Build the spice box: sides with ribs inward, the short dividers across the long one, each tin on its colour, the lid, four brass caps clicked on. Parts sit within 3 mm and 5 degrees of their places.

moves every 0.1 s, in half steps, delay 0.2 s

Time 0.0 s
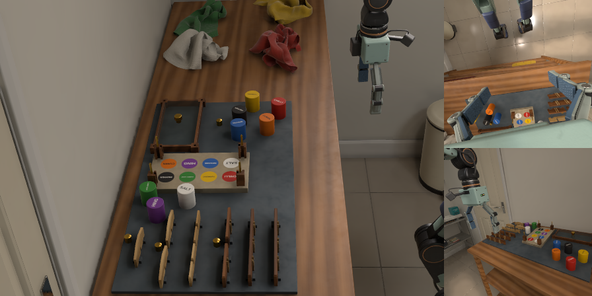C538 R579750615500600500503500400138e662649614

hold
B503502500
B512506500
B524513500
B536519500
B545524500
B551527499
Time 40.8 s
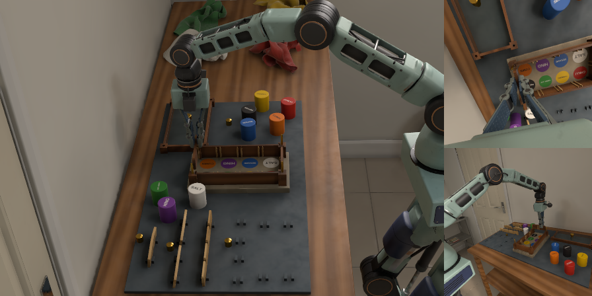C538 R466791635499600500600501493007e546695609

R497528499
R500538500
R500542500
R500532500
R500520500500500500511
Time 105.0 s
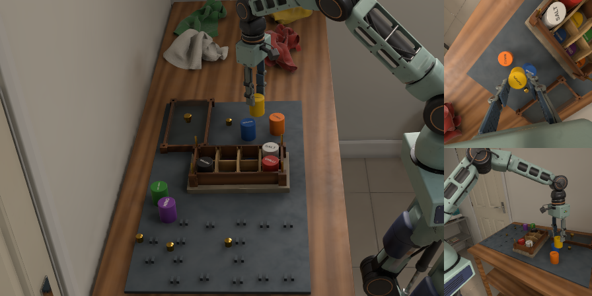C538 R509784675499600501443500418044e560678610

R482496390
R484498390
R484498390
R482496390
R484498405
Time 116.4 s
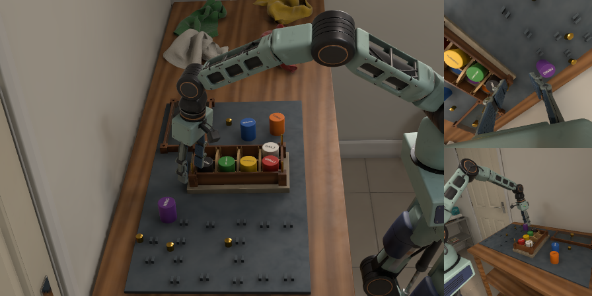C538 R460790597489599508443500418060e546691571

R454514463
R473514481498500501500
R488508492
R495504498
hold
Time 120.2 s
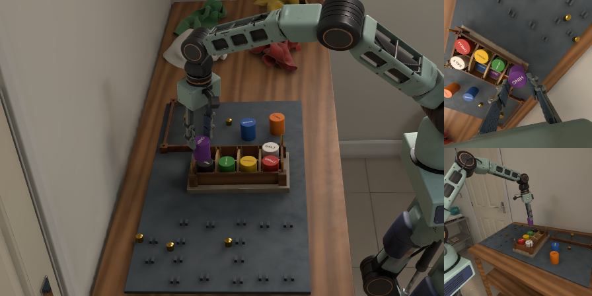C538 R475773619492599507424499435044e557676579

R556534566499516498500
R538542545502512499500
R521538524e491510499
R508522508
R501512502
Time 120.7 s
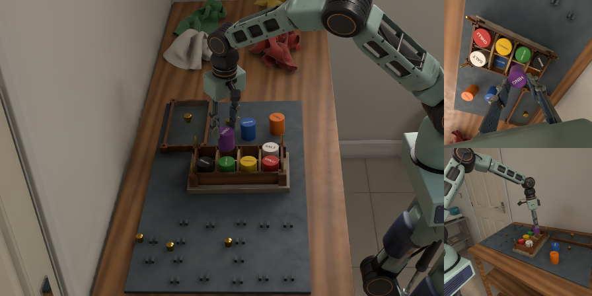C538 R488782634493599508416499445044e558674584

hold
hold
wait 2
R499508503
R498518505
R497530503
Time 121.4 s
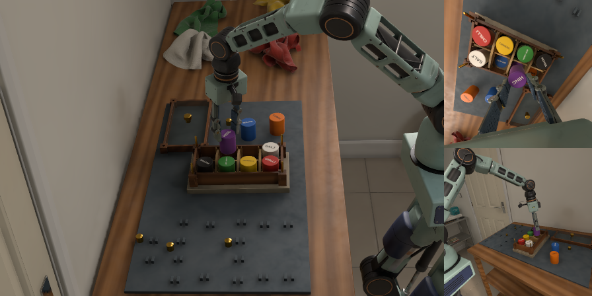C538 R488783635493599509416499445044e558675583

R498540501
R500542500
R501538502
R500528500
R500518500500500500510
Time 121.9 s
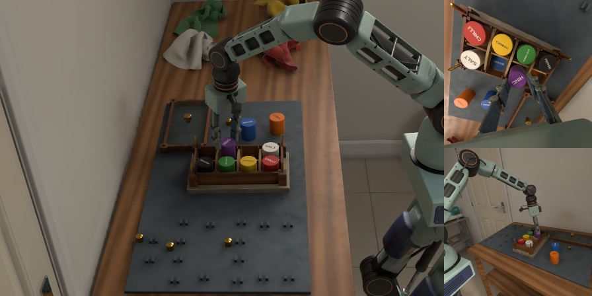C538 R487793635494599509416499445044e554679585

R500508500500500500509
hold
hold
hold
hold
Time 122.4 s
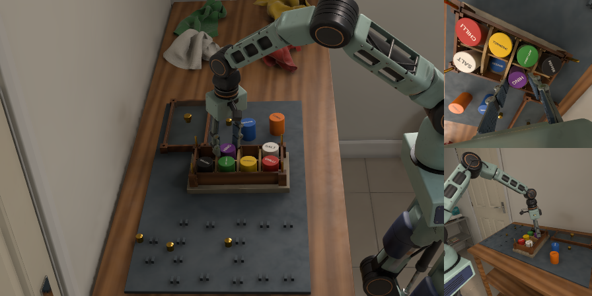C538 R487796635493599509416499445053e553680585

R502486499
R503472503
R508462518499498498500
R515460537497496497507
R527476565496494495500
R537496589494492496500
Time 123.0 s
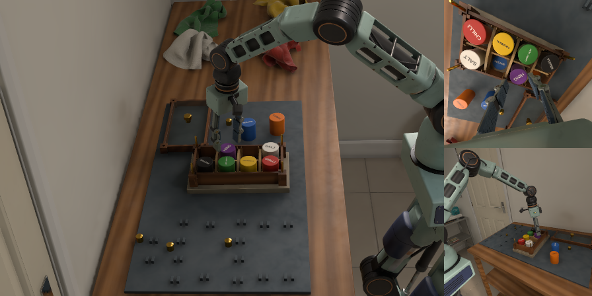C538 R488790638494599508417500444053e555677587

R541512598493490494500
R543518599493490494500
R538520586494490496500
R533520575495492498500
R521516550497494497500
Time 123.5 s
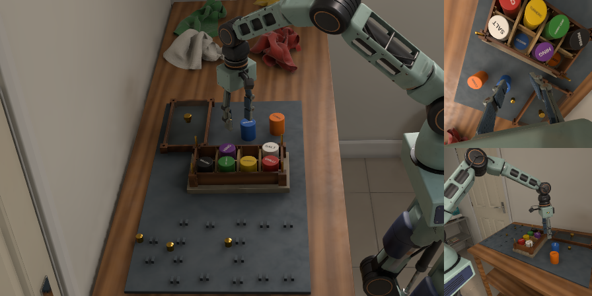C538 R499791662498600502422500438060e555681605

R512514528
R504510509
R501506502
hold
hold
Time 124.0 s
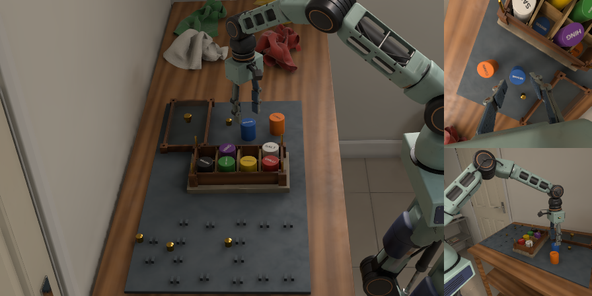C538 R503794671500600500424500435060e554685611

hold
R500512500
R499524503
R499532503
R498528501
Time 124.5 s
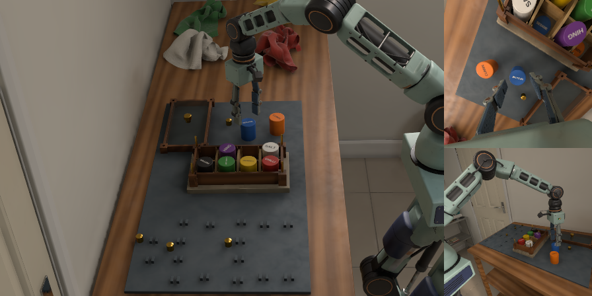C538 R503797671500600500424500435060e553686611

R499518498
hold
hold
R500498500500500500475
hold
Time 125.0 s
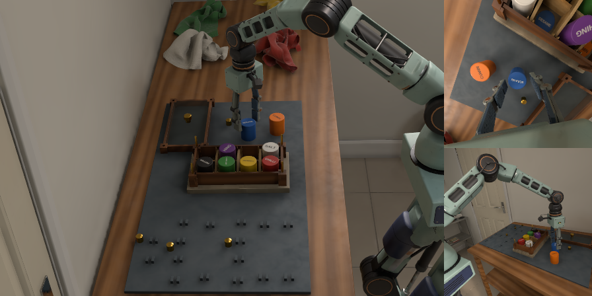C538 R503801671500600500424500435060e552688612

hold
hold
hold
hold
hold
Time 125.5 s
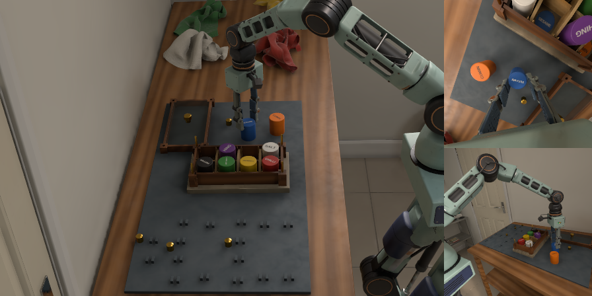C538 R503801671500600500424500435044e552688612

hold
R500486500
R500470496
R502446478e512468471
R501432456
R499436429
R499450409
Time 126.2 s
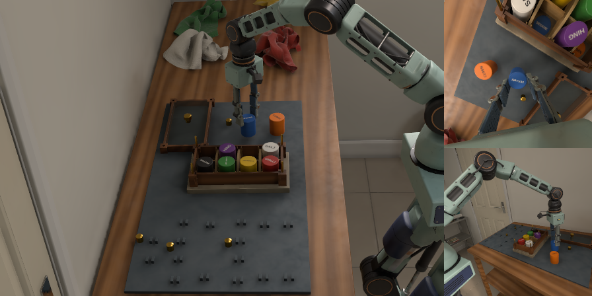C538 R503793668499600500424500435044e555681607

R500464396
R499474394
R500488407
R499498425
R499506455
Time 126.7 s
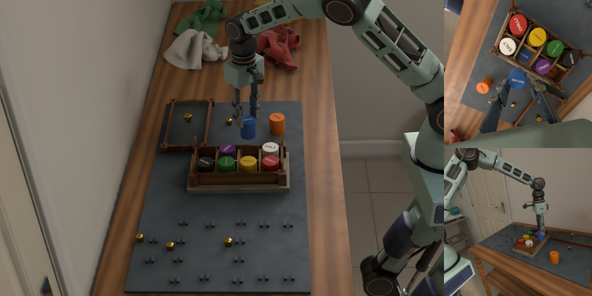C538 R502782643499600501424500435044e563670591

R500512480
R500510494
R499504498
hold
hold
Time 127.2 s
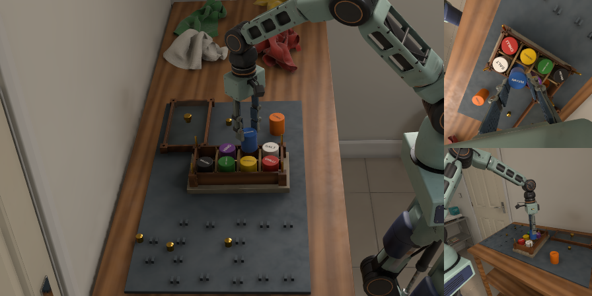C538 R502784634500600500424500435044e563669588

R500500500
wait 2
R500508500
R500520500
R500534500501500502500
R500540500
R501542502
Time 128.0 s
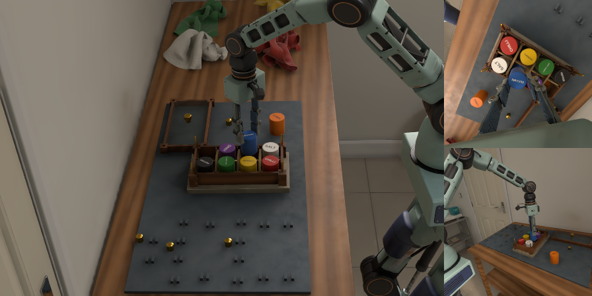C538 R502787634500600500424500435044e563670588

R501538502
R500528500
R500516500500500500510
R502506499500500500509
R500502500
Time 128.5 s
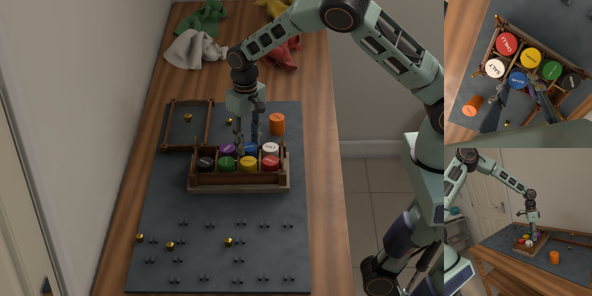C538 R502797635499600500424500435047e558674590

hold
hold
hold
R500488500
R501474502
R509460516
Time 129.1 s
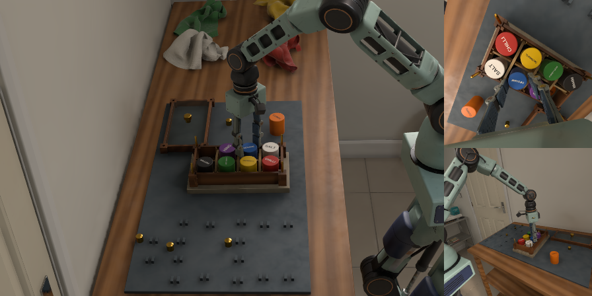C538 R502797634499600500424500435053e559673590

R518460534500500500507
R531472559
R544490579e508500534
R548504588
R549512592499500498500
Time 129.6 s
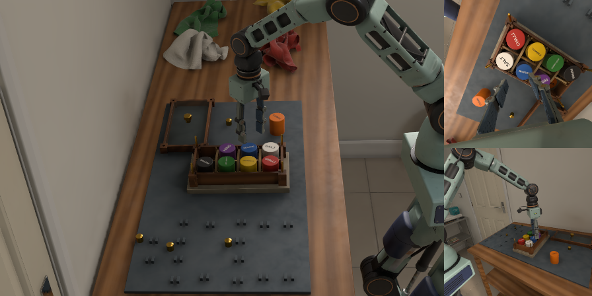C538 R506788642499600500424499435059e563670592

R549514590
R549516590
R541516578
R532516562
R521514539
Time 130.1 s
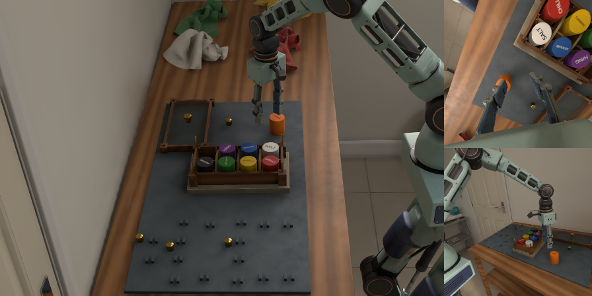C538 R521791668500600500424499435060e563674608

R510512520
R504508505
R501504502
hold
hold
